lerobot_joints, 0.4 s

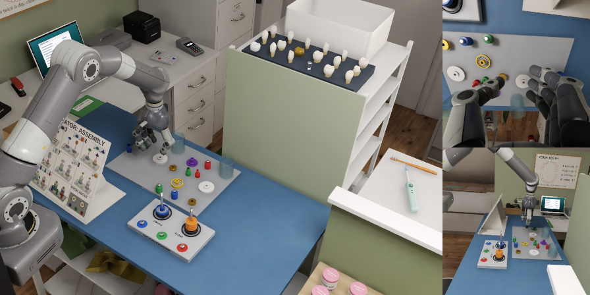R joints 10 44 5 86 -19 59 -100, 679 -58 132, 0 2 -100, 15 99 2, 47, tips 0 -36 176, 30 34 178, 0 35 178, -30 34 178. Torso joints 871. Base. Camera -502 -842 1274, 71 31 -63, 44 -90 4
{"j1.pos": 9.5, "j2.pos": 43.6, "j3.pos": 5.4, "j4.pos": 86.2, "j5.pos": -19.4, "j6.pos": 59.1, "j7.pos": -100.4, "grip.pos": 31, "thumb_x.pos": 0.0, "thumb_y.pos": -36.0, "thumb_z.pos": 176.0, "index_x.pos": 30.3, "index_y.pos": 33.8, "index_z.pos": 178.1, "middle_x.pos": 0.0, "middle_y.pos": 34.6, "middle_z.pos": 178.2, "ring_x.pos": -30.3, "ring_y.pos": 33.9, "ring_z.pos": 178.1, "t1.pos": 870.5, "forward.pos": 0.0, "left.pos": 0.0, "turn_left.pos": 0.0}

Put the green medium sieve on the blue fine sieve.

{"j1.pos": 1.6, "j2.pos": 52.0, "j3.pos": 5.0, "j4.pos": 71.9, "j5.pos": -22.1, "j6.pos": 65.6, "j7.pos": -95.3, "grip.pos": 31, "thumb_x.pos": 0.0, "thumb_y.pos": -36.1, "thumb_z.pos": 176.0, "index_x.pos": 30.3, "index_y.pos": 33.6, "index_z.pos": 178.1, "middle_x.pos": 0.0, "middle_y.pos": 34.3, "middle_z.pos": 178.2, "ring_x.pos": -30.3, "ring_y.pos": 33.6, "ring_z.pos": 178.1, "t1.pos": 870.5, "forward.pos": 0.0, "left.pos": 0.0, "turn_left.pos": 0.0}
